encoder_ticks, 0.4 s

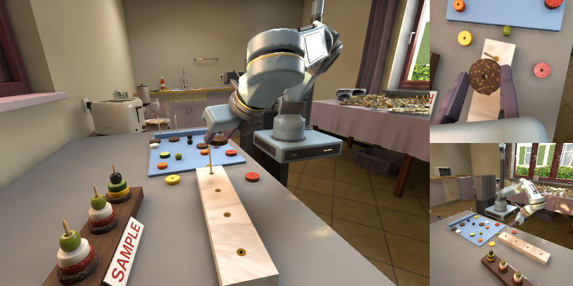R joints 22 60 -40 51 -42 114 -107, 480 -447 140, -63 -22 -74, -33 94 0, 43. Torso joints 483. Camera 903 -577 269, -92 22 -32, 24 97 -4
2297,2726,1588,2634,1565,3343,828,43,483

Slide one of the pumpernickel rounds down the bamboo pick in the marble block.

2299,2715,1590,2660,1574,3314,841,43,483
